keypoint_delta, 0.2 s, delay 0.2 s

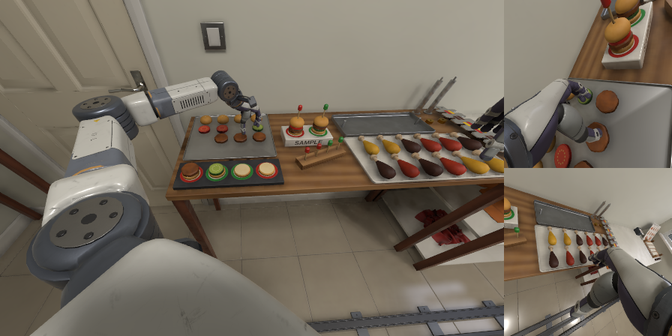R 460 210 277, 0 100 0, 61 0 79, 96, tips 15 -12 123, 21 106 124, 4 106 125, -13 107 122, -28 104 102. L -7 417 624, 0 100 -1, -66 -1 -75, 66, tips 15 -6 124, 23 -87 125, 7 -87 125, -10 -41 66, -21 -39 59. Base. Head 38 47. Camera 474, 0 73 68, 100 0 0

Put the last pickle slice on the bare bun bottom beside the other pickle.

R500500500500500500500500500 L531518563498502498503500505t500500500i500500500m500499500r500500500l500500500
